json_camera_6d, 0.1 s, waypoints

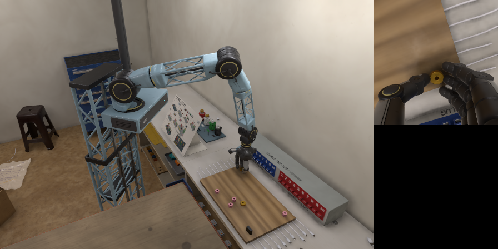R 350 271 1632, 2 84 53, -2 -53 84, 25, tips 0 -23 175, 30 20 177, 0 25 179, -30 19 177. Base. Camera 1156, -2 -85 -53
{"arm": {"position": [0.350, 0.271, 1.632], "rotation": [-1.000, 0.024, -0.006, -0.018, -0.534, 0.845], "gripper": 0.025, "thumb": [0.000, -0.023, 0.175], "index": [0.030, 0.020, 0.177], "middle": [0.000, 0.025, 0.179], "ring": [-0.030, 0.019, 0.177]}, "base": [0.000, 0.000, 0.000]}

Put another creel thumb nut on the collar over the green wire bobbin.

{"arm": {"position": [0.347, 0.241, 1.618], "rotation": [-1.000, 0.018, -0.007, -0.016, -0.533, 0.846], "gripper": 0.011, "thumb": [0.000, -0.019, 0.173], "index": [0.030, 0.021, 0.177], "middle": [0.000, 0.019, 0.177], "ring": [-0.030, 0.019, 0.177]}, "base": [0.000, 0.000, 0.000]}
